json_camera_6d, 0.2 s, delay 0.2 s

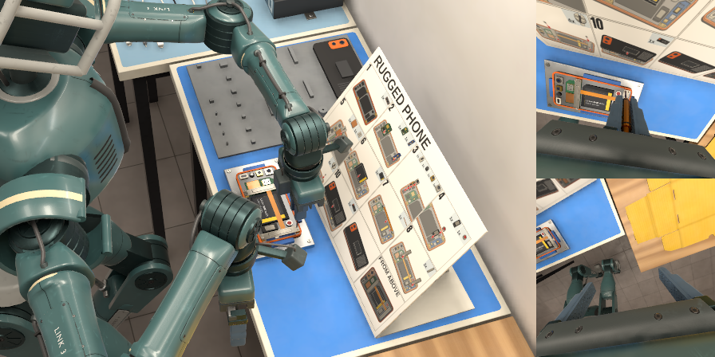R -51 178 1257, -2 61 79, 14 79 -60, 110. L 54 55 1570, -2 61 79, 31 76 -57, 12. Base. Camera 1360, 2 -61 -79
{"right": {"position": [-0.051, 0.178, 1.257], "rotation": [0.989, -0.100, 0.107, 0.145, 0.788, -0.599], "gripper": 0.110}, "left": {"position": [0.054, 0.055, 1.570], "rotation": [0.951, -0.236, 0.202, 0.310, 0.759, -0.573], "gripper": 0.012}, "base": [0.000, 0.000, 0.000]}

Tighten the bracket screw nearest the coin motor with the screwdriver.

{"right": {"position": [-0.051, 0.177, 1.257], "rotation": [0.989, -0.100, 0.107, 0.145, 0.788, -0.599], "gripper": 0.110}, "left": {"position": [0.053, 0.056, 1.573], "rotation": [0.784, 0.504, -0.363, -0.621, 0.614, -0.487], "gripper": 0.000}, "base": [0.000, 0.000, 0.000]}
